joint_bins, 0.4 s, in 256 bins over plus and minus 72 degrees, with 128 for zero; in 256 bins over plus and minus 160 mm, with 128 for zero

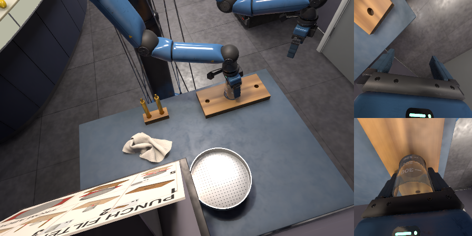R joints -46 16 70 4 -77 -24, 405 146 71, 6 16 -99, -94 35 0, 76. L joints 30 16 89 0 -105 -12, 470 441 172, 0 0 -100, -31 95 0, 94. Torso joints 845. Base. Camera 840 -360 886, -49 21 -84, 58 80 -13

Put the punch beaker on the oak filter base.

128 128 128 128 128 128 255 128 128 128 128 128 128 255 128 128 128 128
